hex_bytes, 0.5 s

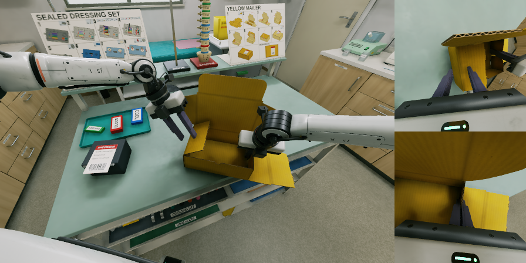R 206 479 341, 6 94 34, 98 1 -21, 2. L -37 401 372, 44 89 -10, 87 -45 -20, 46. Base. Camera 497, 0 71 70, 100 0 0

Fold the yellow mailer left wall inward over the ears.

7FF8057FC8037FF7F5FFF7FB7EB9EDD497FE802ACB800800800
